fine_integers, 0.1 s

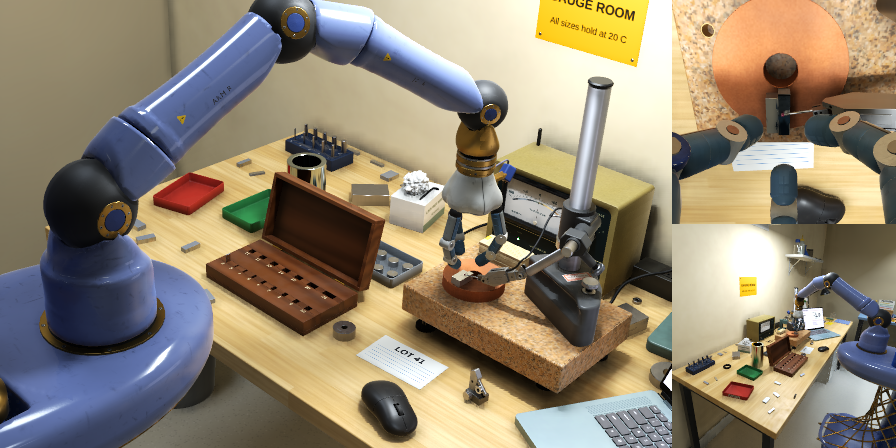R 606 -177 160, 0 0 -100, -49 -87 0, 31, tips 0 -23 147, 20 12 147, -20 12 147. Base. Camera -498 -943 942, 63 60 -48, 70 -71 3
60629,-17656,15952,30339,-8015,-66,3067,0,-2338,14684,2017,1156,14658,-2028,1162,14652,0,0,0

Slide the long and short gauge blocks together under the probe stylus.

60285,-17621,15598,30342,-7998,-48,3109,0,-2348,14684,2062,1166,14696,-2067,1170,14692,2,1,1
